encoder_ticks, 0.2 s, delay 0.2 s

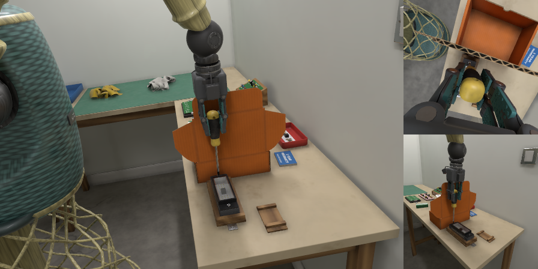R joints 153 -3 20 125 -5 -26 114, 565 -36 212, 0 7 -100, 100 -1 0, 31. Torso joints 655. Camera 456 -809 549, 9 90 -42, 98 -15 -12
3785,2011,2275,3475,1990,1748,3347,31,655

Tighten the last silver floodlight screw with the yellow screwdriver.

3796,2008,2276,3475,1981,1736,3334,22,655
